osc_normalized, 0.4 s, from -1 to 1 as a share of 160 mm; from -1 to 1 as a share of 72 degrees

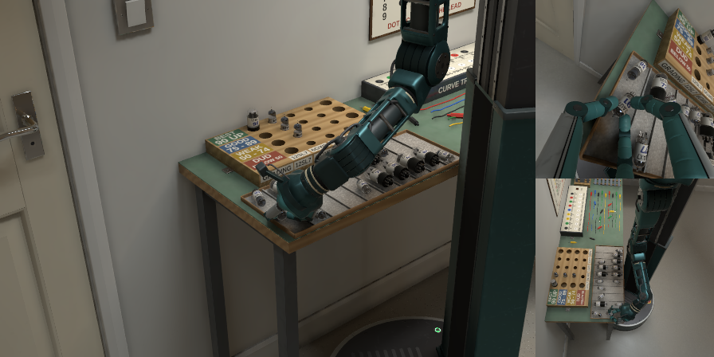R 355 34 28, 28 -65 -71, -83 -53 15, 22, tips 0 -20 153, 16 9 152, -17 10 153. Base. Camera 450 1356 859, -4 -87 -49, -100 8 -4

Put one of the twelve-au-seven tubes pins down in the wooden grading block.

[-0.001, 0.003, 0.023, 0.000, 0.000, 0.000, 0.94, 0.000, 0.022, -0.005, -0.030, -0.019, -0.008, 0.028, -0.014, -0.011, 0.000, 0.000, 0.000]
